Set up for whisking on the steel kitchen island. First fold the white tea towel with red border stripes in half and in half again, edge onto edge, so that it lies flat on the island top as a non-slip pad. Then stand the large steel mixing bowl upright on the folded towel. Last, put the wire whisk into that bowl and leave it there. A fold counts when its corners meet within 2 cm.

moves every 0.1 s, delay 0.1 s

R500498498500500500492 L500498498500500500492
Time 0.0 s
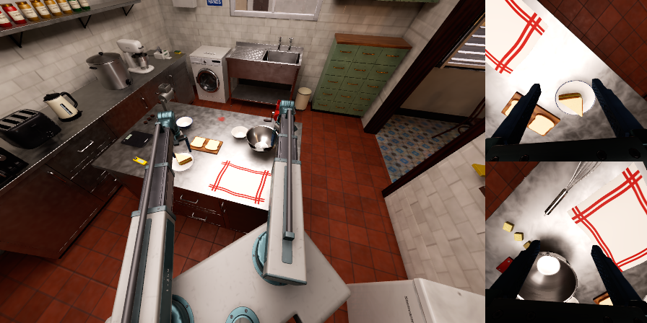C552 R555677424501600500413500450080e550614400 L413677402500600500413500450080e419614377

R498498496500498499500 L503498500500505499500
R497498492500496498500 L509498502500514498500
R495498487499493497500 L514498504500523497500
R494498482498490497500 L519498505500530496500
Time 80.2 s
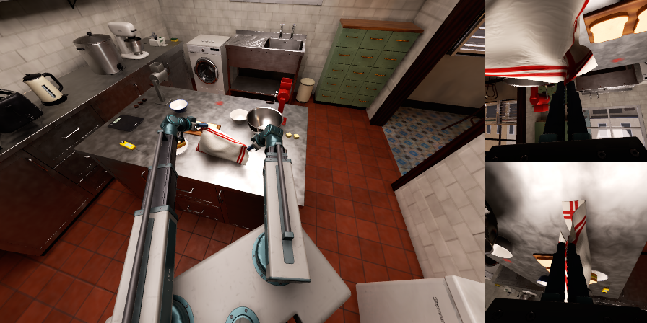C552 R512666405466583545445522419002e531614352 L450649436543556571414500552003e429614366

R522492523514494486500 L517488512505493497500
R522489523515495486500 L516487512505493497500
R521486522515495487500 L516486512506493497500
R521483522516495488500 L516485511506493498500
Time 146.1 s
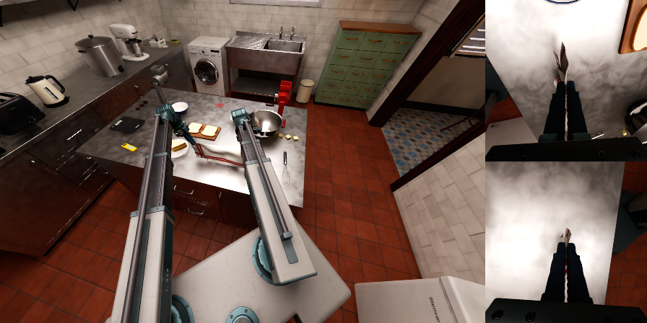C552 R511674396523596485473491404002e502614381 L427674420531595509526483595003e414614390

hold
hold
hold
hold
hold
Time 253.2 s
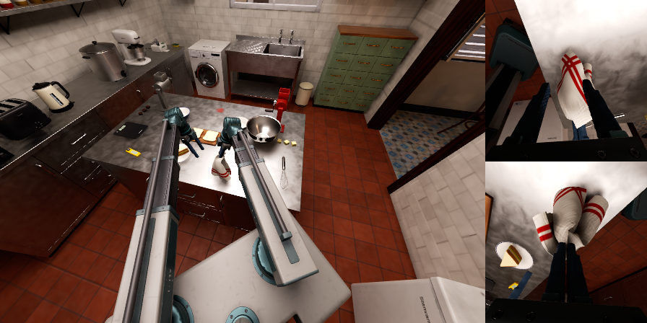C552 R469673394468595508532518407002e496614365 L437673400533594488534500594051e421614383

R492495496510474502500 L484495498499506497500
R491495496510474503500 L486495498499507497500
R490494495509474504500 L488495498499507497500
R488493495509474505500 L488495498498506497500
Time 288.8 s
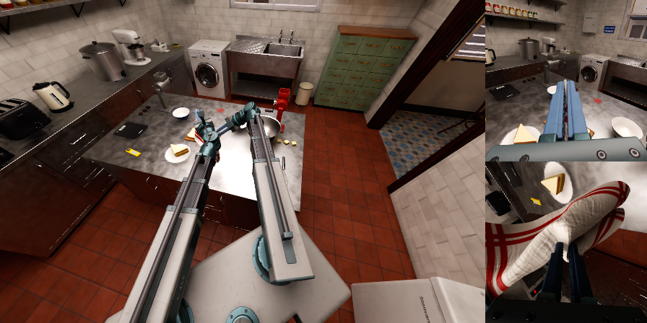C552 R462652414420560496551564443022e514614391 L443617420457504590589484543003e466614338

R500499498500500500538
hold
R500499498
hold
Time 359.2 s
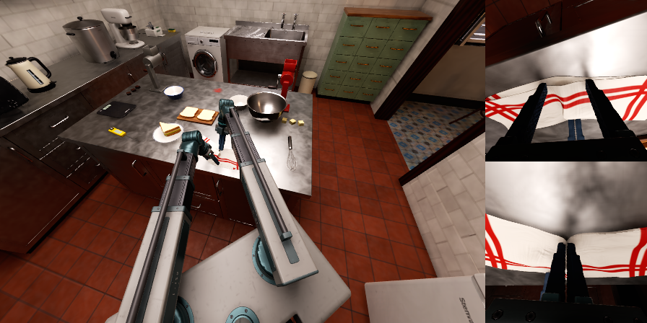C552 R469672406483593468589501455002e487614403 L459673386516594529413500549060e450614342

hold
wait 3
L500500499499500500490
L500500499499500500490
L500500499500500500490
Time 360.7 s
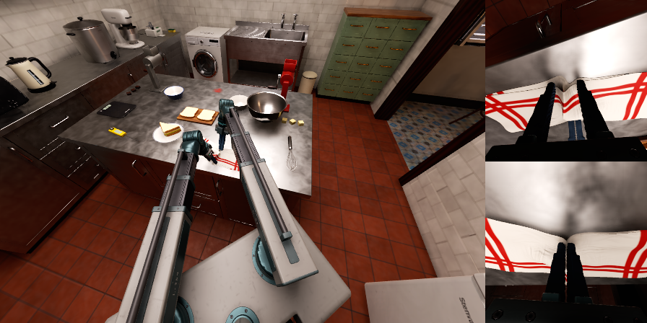C552 R469672407483593468589501455002e487614403 L459673386516595528413500549027e450614343

L500500500499500500490
L500500500500500500490
L500500499500500500492
L500500499500500500492
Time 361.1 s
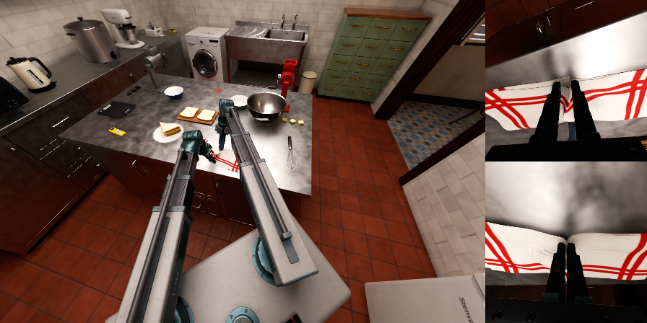C552 R469672407483593468589501455002e487614403 L459673386515595528413500549012e450614343

L501500500499500500495
L501500500499500500495
L501500500500500500495
R500500501
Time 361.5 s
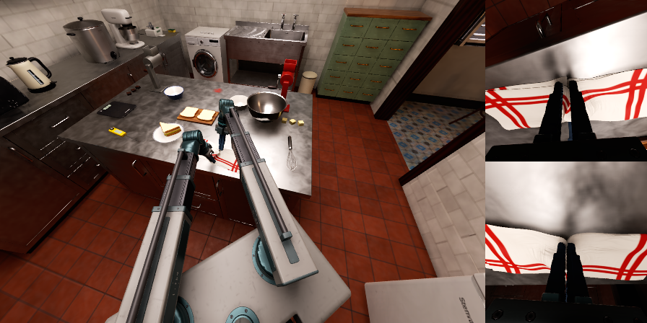C552 R469672407483593468589501455002e487614403 L459673386516595528413500549010e450614343

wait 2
R500499500
hold
L500499500
R500498500499500500500 L500498500501500499500
L501497500502500498500
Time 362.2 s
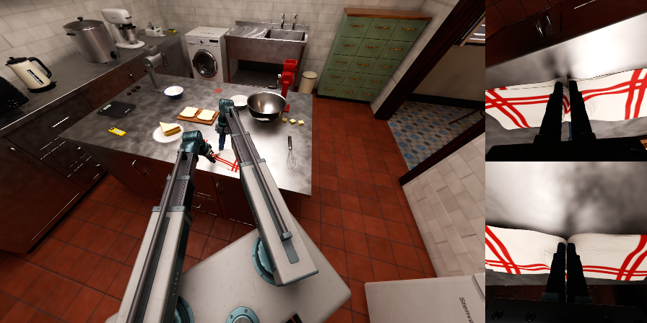C552 R469672407483593467589501455002e487614404 L459673386516594529413500549009e450614342

L501497500503500499500
L500496499503500499500
hold
hold
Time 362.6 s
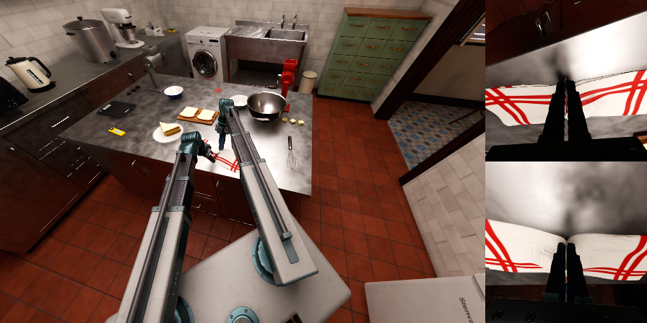C552 R469672407483593466589500455002e487614404 L459672386518593532413500549004e449614340

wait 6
R500499498
hold
hold
hold
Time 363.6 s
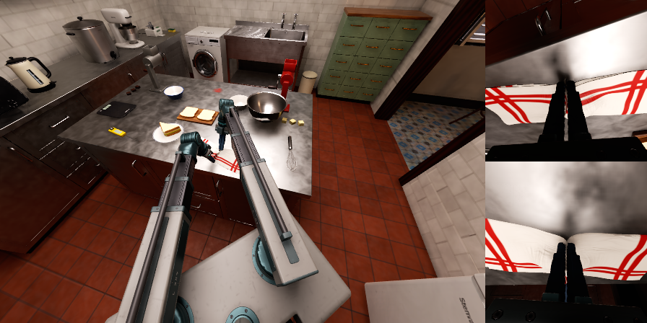C552 R469672406483593467589500455002e487614403 L459672385518593532413500549004e449614340

hold
R501498500500503500500 L499499501500503500500
R503498501500507500500 L498499504500507500500
R505499503500511500500 L497499507500511500500
R505499504500514500500 L496499509500514500500
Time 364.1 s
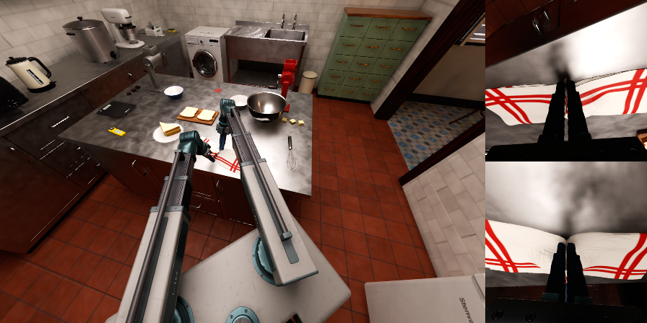C552 R471672407480593468585500447002e489614403 L459672387521593530418500557004e447614343

R505499504500516500500 L494499512500516500500
R505498503500518500500 L494498513501518500500
R504498503500519500500 L493498513500519500500
R503498503500518500500 L493498513500519500500
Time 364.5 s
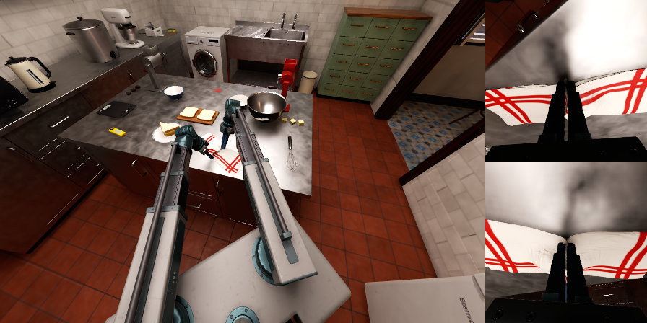C552 R473672409472593474568500427002e495614401 L456672393528593524435500576004e441614353

R501498502500518500500 L493498514500518500500
R501498501500519500500 L492498514500518500500
R500498500501519500500 L492498514500519500500
R499498500501519500500 L492498513500519500500
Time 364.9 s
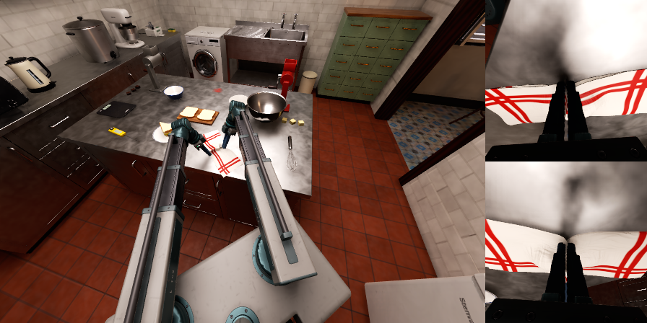C552 R473672410466593483546500411002e499614396 L453672399534593515459501591004e435614365

R498498500500519500500 L492498513500518500500
R497498499500518500500 L492498513500518500500
R496499499500518499500 L492499513500519500500
R495498498500518499500 L492498513501519501500
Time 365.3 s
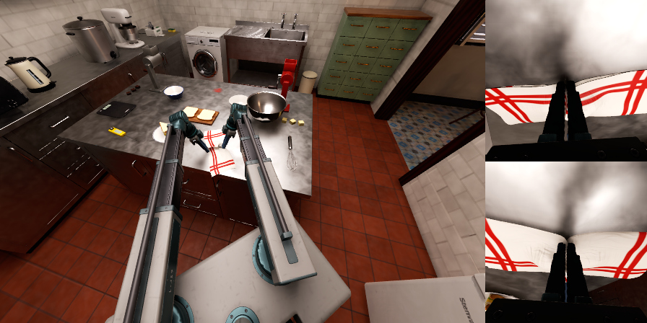C552 R472672410463593494516500401002e500614390 L449672406537593503489501599004e430614378

R494498497500519500500 L492498512501518500500
R493498497500519500500 L493498512500518500500
R492499497500519500500 L493499512500518500500
R491498496500518500500 L493499511500518500500
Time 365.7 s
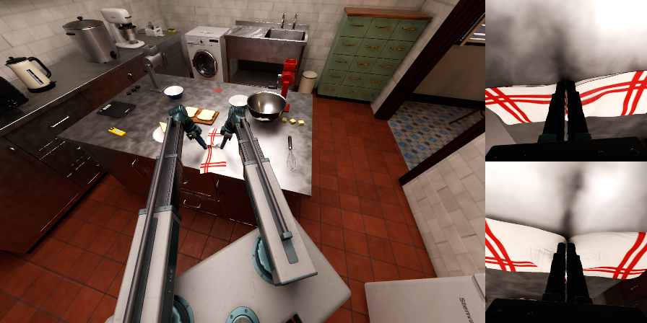C552 R469672410463593503491500400002e498614383 L446672411537593495513500599004e427614389

R491498496500516500500 L493498509500516500500
R492498496500513500500 L494498507500514500500
R494498497500510500500 L496498505500510500500
R496498498500507500500 L497498503501506500500
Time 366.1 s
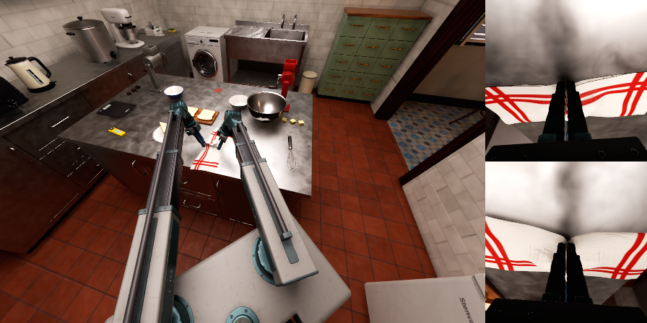C552 R466672408464593511471500404002e495614377 L444672415535593487534501594004e426614398

L499499500501503501500
L499499499500501501500
L500498499
hold
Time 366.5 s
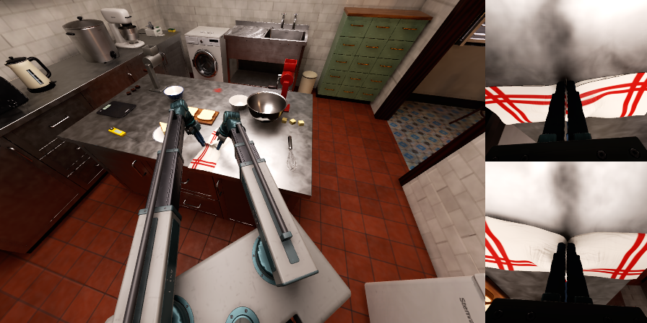C552 R465672408464593512468500405002e494614377 L443672415534593486536501593004e426614399

R500498498
R500498496 L498498498
R500498494 L495498496
R501498494 L494498495
R501498494 L494498495
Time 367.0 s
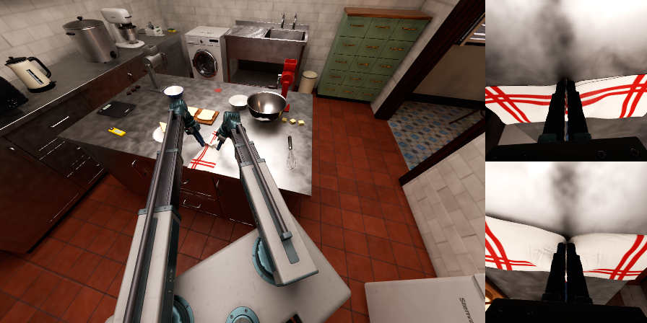C552 R465672407464593512468500405002e495614375 L442672414534593486536501593004e425614398

R501498495 L495498496
R500498495 L496498497
hold
hold
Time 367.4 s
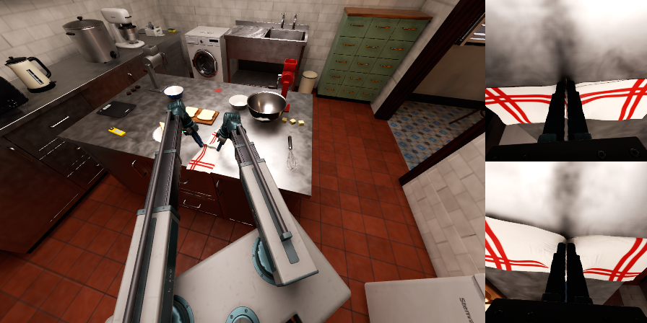C552 R466672405464593512469500405002e495614374 L440672413534593486536501593004e424614397

hold
hold
R501499499500501498500
R501501499500501497500
R500501499499500497500
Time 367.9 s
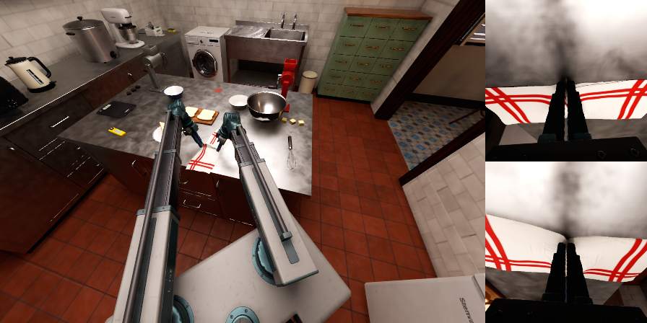C552 R466673405466593512468500405002e494614374 L440672413534593486536501593004e424614397

R500500499499500498500
R500500499499500498500
hold
hold
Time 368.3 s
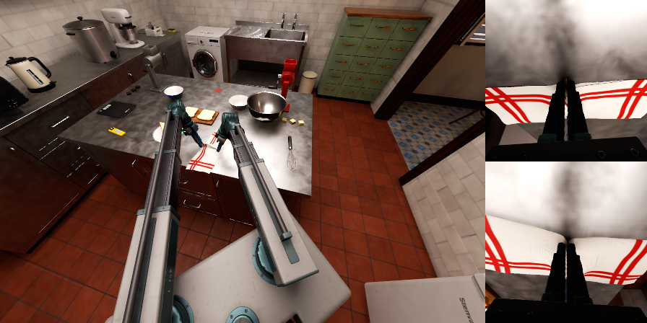C552 R466673405468594511468500405002e493614375 L440672413534593486536501593004e424614397

R501500499500500499500
hold
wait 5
R500500499499500498500
hold
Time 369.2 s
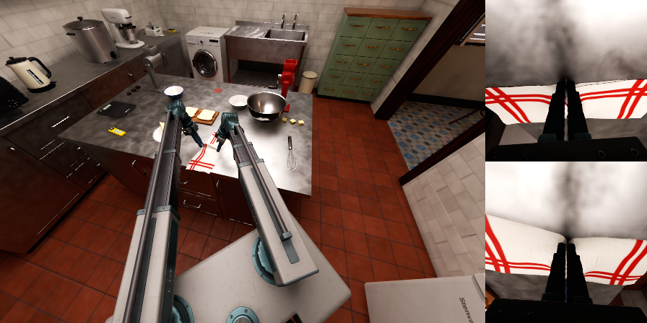C552 R465673406469594511468500405002e492614375 L440672414534593486536501593004e423614398

hold
R501500499500500499500
hold
hold
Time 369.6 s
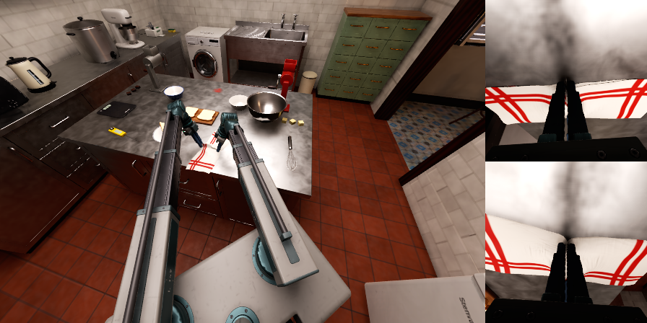C552 R465673406469594511468501405002e492614375 L440672414534593486536501593004e423614398

R501500499499500499512
hold
hold
hold
R500500501500500499514
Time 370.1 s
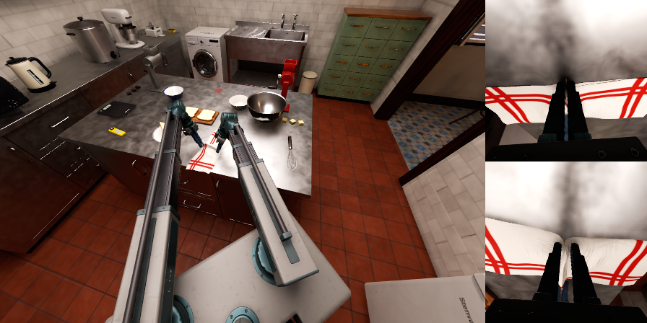C552 R466673405469594511468500405013e492614375 L440672414534593486536501593004e424614398

hold
hold
hold
R501500500499500500516
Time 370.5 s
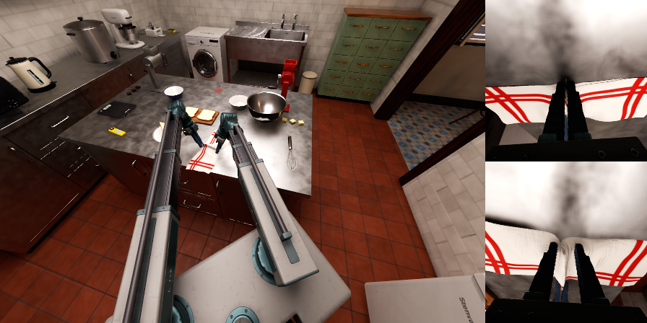C552 R465673406469595511468501405026e492614375 L440672414534593486536500593004e423614398

hold
hold
hold
R500499500500500500514
hold
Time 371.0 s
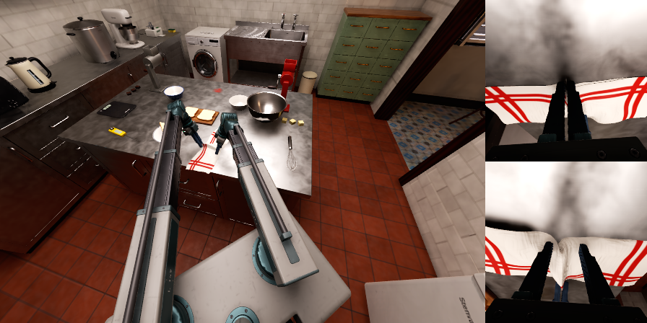C552 R466673406469595511468501405046e492614375 L440672414534593486536501593004e423614398

hold
hold
R501499500499500499509
hold
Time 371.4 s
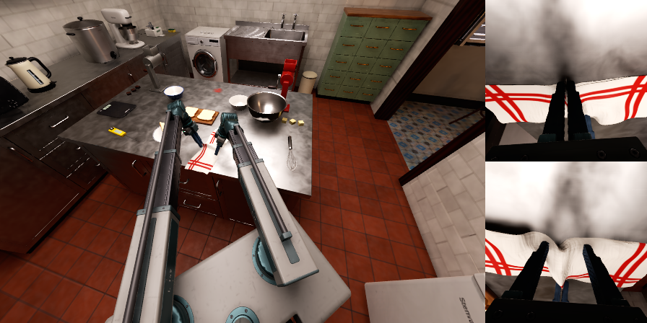C552 R466673406469595511468501405059e492614375 L440672414534593486536501593004e423614397

hold
hold
R500499499
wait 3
R500498499500500502500 L500499499500500499516
R500496500501500505500 L500498499
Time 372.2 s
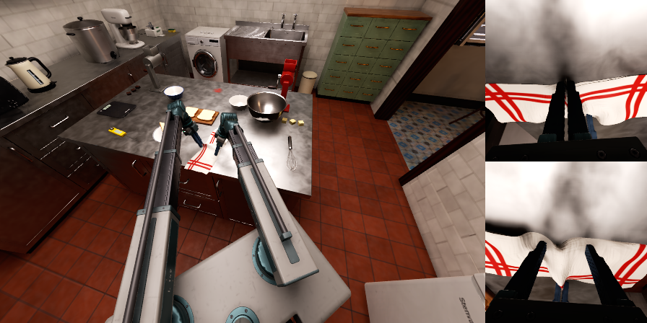C552 R466673405469594511468500405061e493614375 L440672413535593486536500593004e423614397

R501492500503500508500
R501488499504501511500
R500485498504501513500
R500484499504500513500
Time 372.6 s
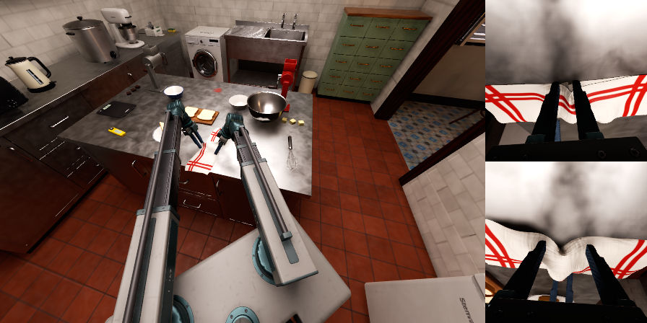C552 R466669405455588516468500405061e500614371 L440672413535593486536500593020e423614397

R500487499503500509500 L503498498
R500491499502500506500 L507498497
L510498497
L510498497
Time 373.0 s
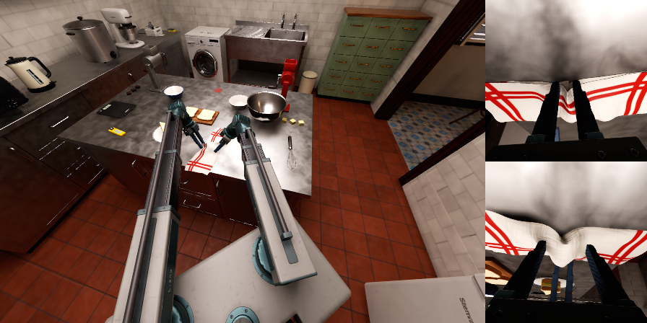C552 R466666405447583518468500405061e504614370 L443672413535593486536500593020e425614396

L508498497
L506498497
hold
hold
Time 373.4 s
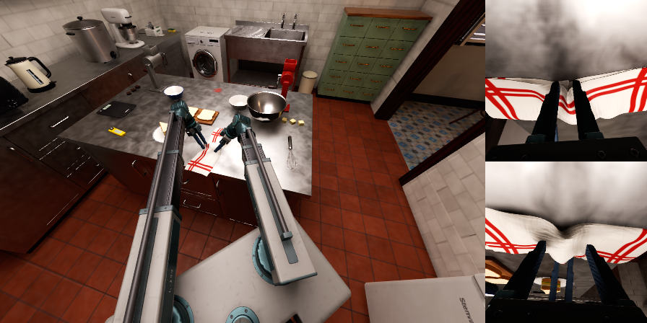C552 R466666405447583518468500405061e504614370 L445672412535593486536500593020e428614395

L500498499
hold
L500497499500500499518
L500495499499500496500
L500493499498500494500
L500492499497500494500
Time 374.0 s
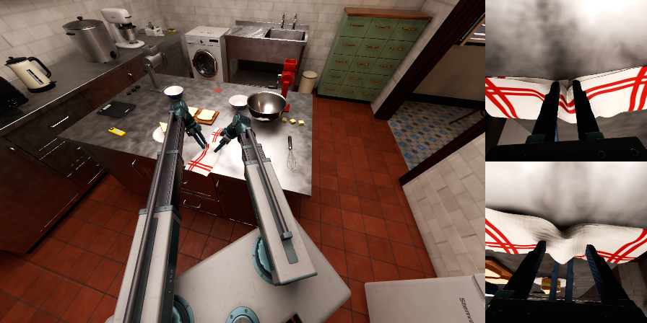C552 R466666405447583518468500405061e504614370 L445671412538591485536500593020e425614396

L500492498497500494500
L503494498
L507497497
L510500496501500502500
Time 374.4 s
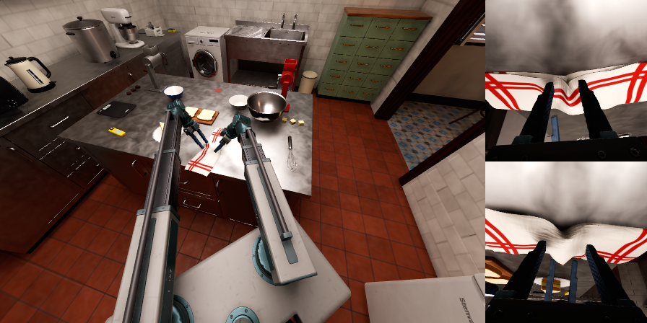C552 R466666405447583518468500405061e504614370 L446669412544588482536501593038e424614398

L509502496502500504500
L506504497502500505500
L503504498503500505500
L501502499502500504500
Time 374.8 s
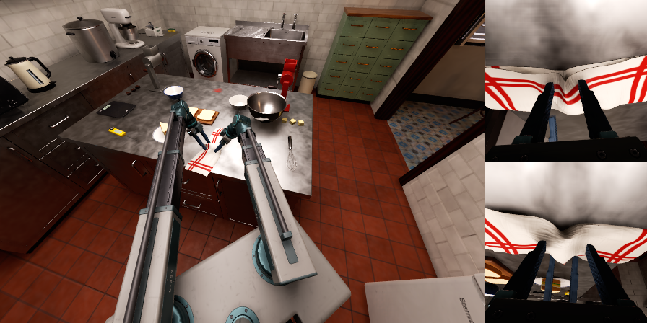C552 R466666405447583518468500405061e504614370 L450671411539591484536501593038e430614395

hold
hold
hold
L498500497501500502500
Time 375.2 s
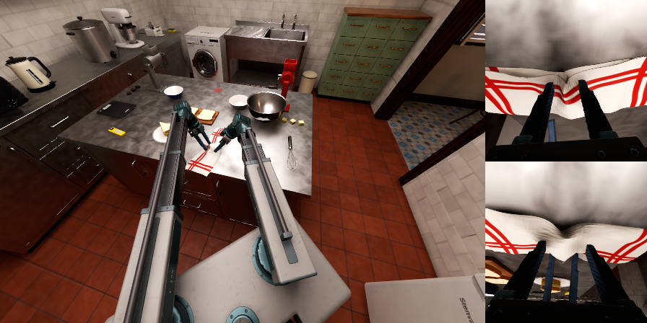C552 R466666405447583518468500405061e504614370 L450672411537592485536500593038e431614395

L497502496502500505500
L499501497502500504500
L500500498501500503500
hold
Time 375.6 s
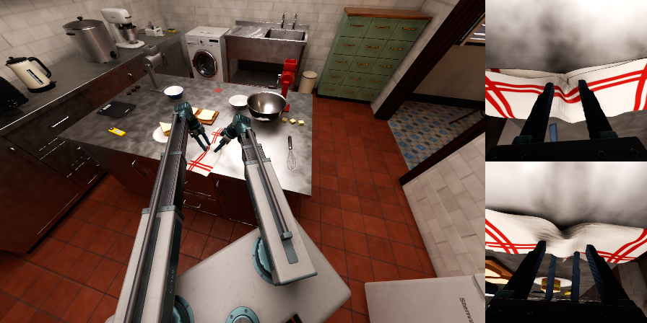C552 R466666405447583518468500405061e504614370 L449673410532594487536500593038e432614393

hold
L500500498500500501500
hold
hold
